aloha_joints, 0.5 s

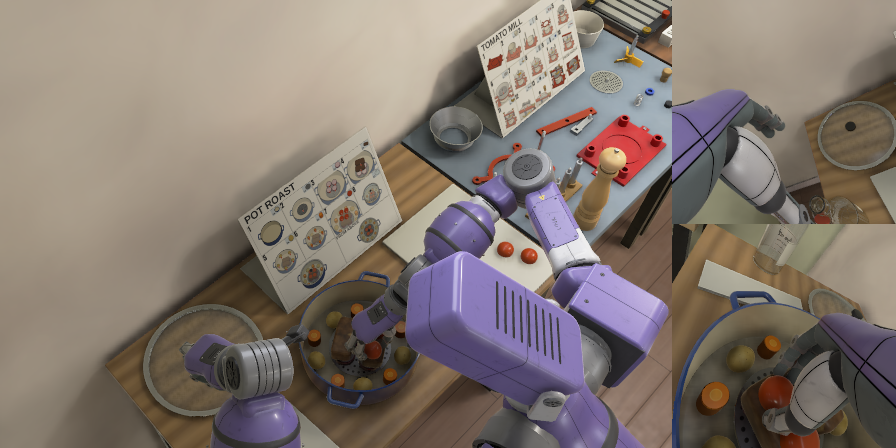R joints 126 48 -113 126 59 -39 33, 431 -46 816, 0 0 -100, 53 85 0, 36, tips 15 20 125, 24 70 126, 7 71 125, -11 43 57. L joints 126 53 -39 103 74 -115 38, 499 275 1167, 0 0 -100, -100 0 0, 96, tips 15 12 123, 23 -106 124, 6 -106 125, -10 -40 67. Torso joints 337. Base. Camera 86 533 2196, 35 -47 -81, -81 -59 -1
[2.195, 0.920, -0.689, 1.801, 1.295, -2.011, 0.663, 1.00, 0.015, 0.012, 0.123, 0.023, -0.106, 0.124, 0.006, -0.106, 0.125, -0.010, -0.040, 0.067, 2.202, 0.834, -1.972, 2.203, 1.036, -0.683, 0.584, 0.37, 0.015, 0.020, 0.125, 0.024, 0.070, 0.126, 0.007, 0.071, 0.125, -0.011, 0.043, 0.057, 0.337, 0.000, 0.000, 0.000]

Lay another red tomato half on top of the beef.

[2.195, 0.920, -0.689, 1.801, 1.295, -2.011, 0.663, 1.00, 0.015, 0.012, 0.123, 0.023, -0.106, 0.124, 0.005, -0.106, 0.125, -0.010, -0.040, 0.066, 2.320, 1.052, -1.992, 2.298, 1.248, -0.694, 0.347, 0.49, 0.015, 0.016, 0.125, 0.024, 0.078, 0.126, 0.007, 0.077, 0.125, -0.011, 0.042, 0.062, 0.337, 0.000, 0.000, 0.000]
